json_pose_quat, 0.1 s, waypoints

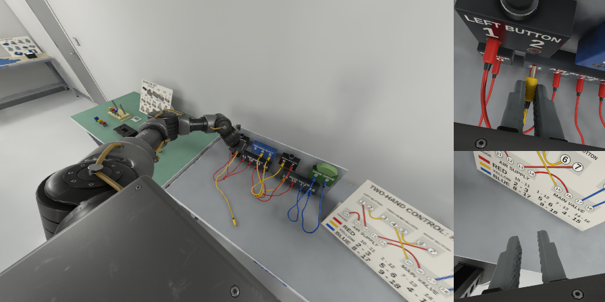R 517 -380 342, 22 11 -97, 48 -88 1, 20. L 648 390 172, 50 4 -87, 8 -100 0, 11. Base. Head 39 46. Camera 113 51 809, 54 44 -72, 63 -78 0
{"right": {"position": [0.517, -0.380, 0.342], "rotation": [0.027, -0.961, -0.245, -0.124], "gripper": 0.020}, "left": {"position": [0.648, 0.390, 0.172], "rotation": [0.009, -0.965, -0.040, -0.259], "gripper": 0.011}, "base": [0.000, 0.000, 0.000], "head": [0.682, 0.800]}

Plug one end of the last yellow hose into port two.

{"right": {"rotation": [0.029, -0.961, -0.244, -0.125]}, "left": {"position": [0.653, 0.392, 0.175], "gripper": 0.000}, "base": [0.000, 0.000, -0.001], "head": [0.680, 0.800]}
